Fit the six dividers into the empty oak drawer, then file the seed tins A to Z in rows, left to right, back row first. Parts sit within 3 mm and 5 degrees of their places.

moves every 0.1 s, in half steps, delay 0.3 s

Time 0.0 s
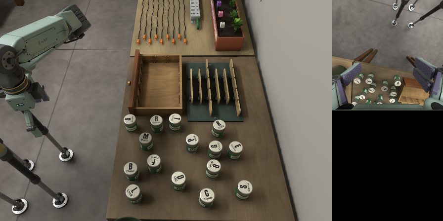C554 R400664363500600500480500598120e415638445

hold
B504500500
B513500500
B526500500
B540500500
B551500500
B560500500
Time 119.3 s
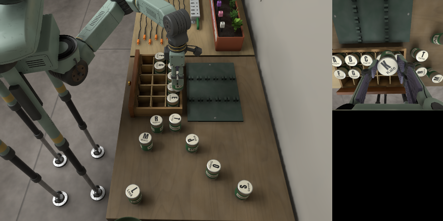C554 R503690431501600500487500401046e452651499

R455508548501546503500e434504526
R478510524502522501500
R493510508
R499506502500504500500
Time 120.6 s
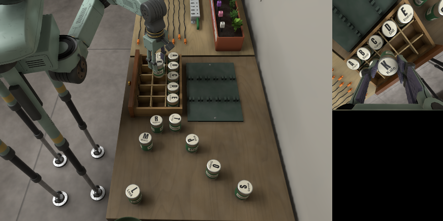C554 R485693450500600500432500426046e425653513

R500564500
R500562500
R500554500
R500536500
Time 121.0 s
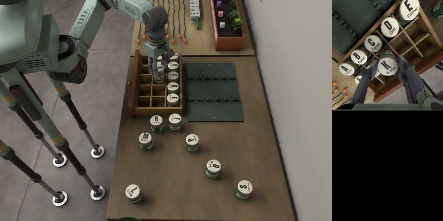C554 R485703450499600499432499426046e425657515

R500518500
R500506500
hold
hold
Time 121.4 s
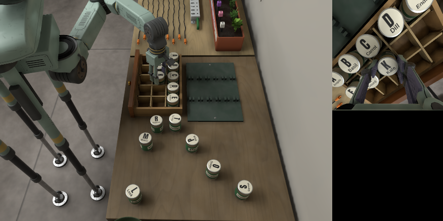C554 R485713449499600499432499426046e425662516

R499502502500500500510
hold
hold
hold
R500494500
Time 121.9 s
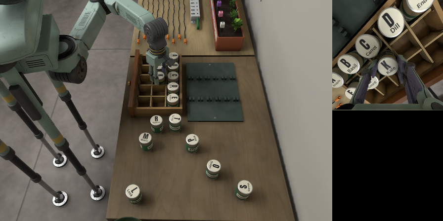C554 R485713450499600500432499426048e425663516

R500486500
R500472496
R499456490
R496454467500496500500
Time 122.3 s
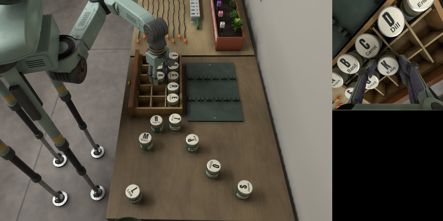C554 R485713450499600499432499426057e425663516

R491470437500492500500
R486488403500490500509
R480496377500488500500
R478500361500486500500
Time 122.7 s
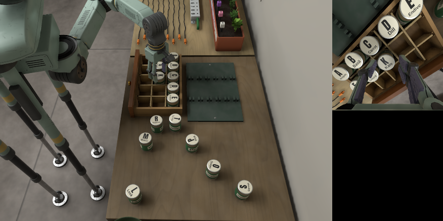C554 R485705447500600499433499426057e426658514

R479500359497484501500e606470424
R478500357497484501500e616490411
R479502355497484501500e619502399
R478502357500484500500e612502387
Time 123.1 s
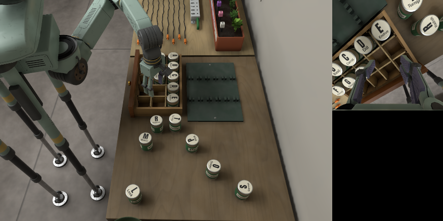C554 R481703424500600500440500420066e442648504

R478500357498484499500e601506374
R478500357498486499500e589510367
R480500358497486501500e569498362
R479500355498484499500e559508354
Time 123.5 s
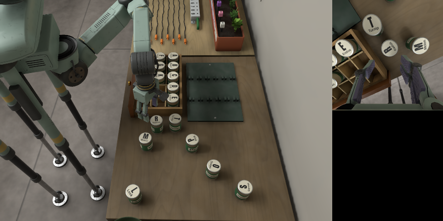C554 R477703394500600500449500414066e466646484

R480500358498484499500e546516353
R479502359498484499500e528508359
R481502360498484499500e510496359
R481500368498486499500
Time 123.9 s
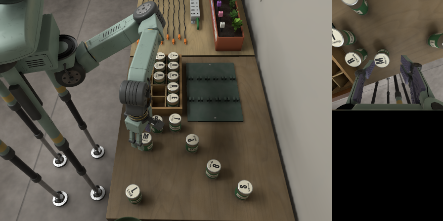C554 R473703364500600500459500409066e481647454

R485502381498488499500
R489506409498490499500
R493512445
R500514477
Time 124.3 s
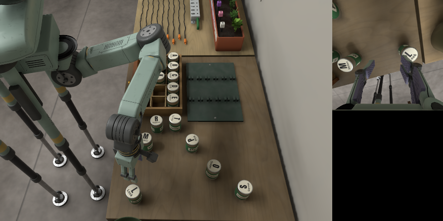C554 R468703336500600501469501405066e485647425

R502512492
R503508499
hold
hold
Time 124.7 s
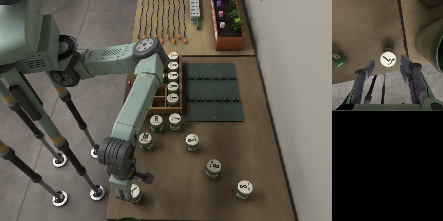C554 R466705323500600501473501404066e483648411

hold
R500504500
R503508499
R503518499499498502500
